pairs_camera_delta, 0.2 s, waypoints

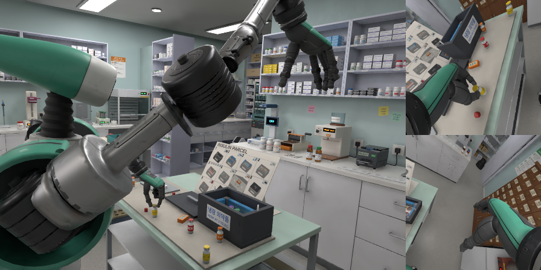R 239 -123 658, -5 99 15, 92 -1 38, 96, tips 15 -12 123, 21 106 124, 4 106 125, -13 107 122, -28 104 102. L -197 283 1131, 0 99 15, -99 -2 13, 7, tips 15 -30 125, 16 -62 126, 6 -43 74, -10 -41 66, -22 -39 60. Base. Camera 523, 4 -99 -15

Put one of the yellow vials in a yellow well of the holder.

R: position x=+0 y=+0 z=+0 | L: position x=+0 y=-2 z=+0 grip=-7 thumb thumb_x=+0 thumb_y=-3 thumb_z=+0 index index_x=+0 index_y=+4 index_z=-2 middle middle_x=+0 middle_y=+0 middle_z=+0 ring ring_x=+0 ring_y=+0 ring_z=+0 little little_x=+1 little_y=+0 little_z=-1 | base forward=+0 left=+0 turn_left=+0.0
